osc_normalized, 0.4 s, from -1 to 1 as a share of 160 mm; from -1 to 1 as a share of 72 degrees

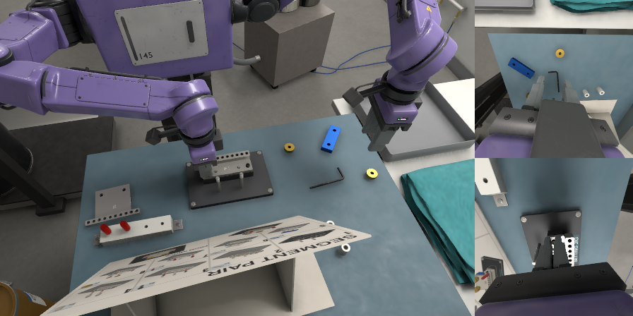R 427 35 958, 0 0 -100, -100 -7 0, 8. L 480 397 1042, 0 0 -100, 98 -19 0, 38. Base. Camera 817 40 1537, -57 10 -81, 21 98 -2

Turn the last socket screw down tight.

[-0.001, -0.002, -0.001, -0.003, 0.001, -0.659, 1.00, 0.000, 0.000, 0.000, 0.000, 0.000, 0.000, 0.19, 0.000, 0.000, 0.000]
